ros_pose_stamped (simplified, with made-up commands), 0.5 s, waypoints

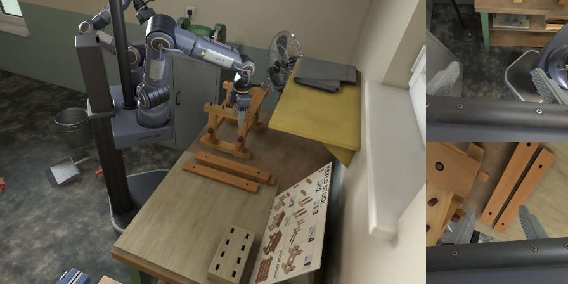R 364 -407 271, 0 0 -100, -16 -99 0, 64. L 190 382 376, 43 -44 -79, -71 -70 0, 110. Base. Camera -101 -1291 928, 30 72 -62, 94 -34 5
right_pose: {position: {x: 0.3641, y: -0.4071, z: 0.2714}, orientation: {x: 0.997, y: -0.079, z: 0.000, w: 0.002}}
right_gripper: {position: 0.0636}
left_pose: {position: {x: 0.1898, y: 0.3821, z: 0.3759}, orientation: {x: 0.873, y: -0.364, z: 0.300, w: 0.125}}
left_gripper: {position: 0.1097}
base: {forward: 0.0000, left: 0.0000, turn_left: 0.000}

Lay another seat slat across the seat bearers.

right_pose: {position: {x: 0.3476, y: -0.4366, z: 0.1035}, orientation: {x: 0.934, y: -0.356, z: 0.002, w: 0.000}}
left_pose: {position: {x: 0.1899, y: 0.3818, z: 0.3760}, orientation: {x: 0.873, y: -0.364, z: 0.300, w: 0.125}}
